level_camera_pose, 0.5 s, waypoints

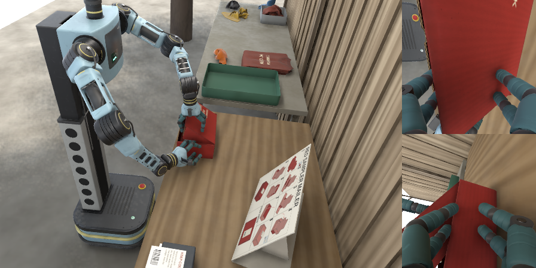R 32 926 1043, 71 19 68, 10 93 -36, 27, tips 19 -22 131, 19 21 131, -19 21 131, -19 -34 133. L 13 859 1128, 13 99 -1, 99 -13 -8, 76, tips 19 44 130, 19 -48 131, -19 -48 131, -19 45 130. Base. Camera 1770, 4 62 78, 100 -6 0
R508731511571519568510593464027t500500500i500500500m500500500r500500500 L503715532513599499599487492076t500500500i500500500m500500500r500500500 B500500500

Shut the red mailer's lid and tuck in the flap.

R508734511571521567509592461027r500549479 L499719532519598498598481492057t500492500i500512500m500512500r500489500
